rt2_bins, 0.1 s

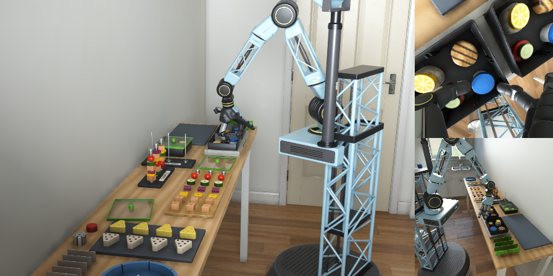R 488 161 936, -2 -22 -98, -12 -97 22, 52, tips 0 -39 161, 30 124 158, 0 37 164, -30 123 159. Base. Camera -1099 2315 1688, 61 -75 -27, -77 -63 0

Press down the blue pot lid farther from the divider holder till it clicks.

0 128 128 138 128 128 128 167 128 128 128 128 128 128 128 128 128 128 127 128 128 128 128
